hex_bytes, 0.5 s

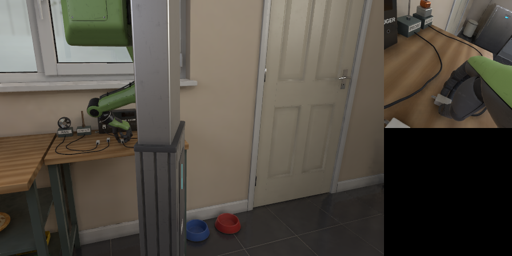R -342 418 1193, -7 97 24, 93 -3 38, 13, tips 15 33 125, 23 61 125, 7 60 125, -10 40 66. Base. Camera 1195, 0 28 96, 100 -1 0

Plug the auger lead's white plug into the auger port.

7FD7FE7FE800800800FFF81A8E67A57F77A47DD7F47AC7CE8008027DA800800800
